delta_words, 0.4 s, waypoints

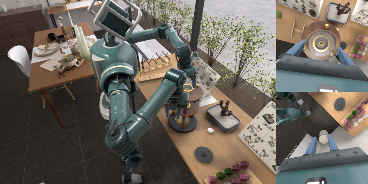R 114 622 546, 0 100 0, 96 0 -27, 36. L 250 670 850, 24 97 11, 42 0 -91, 105. Base. Camera 1053, -4 66 75, 100 7 0

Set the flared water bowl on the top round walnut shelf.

R right 0 tipaway 0 L down 15 near 1 close 8 B500500500
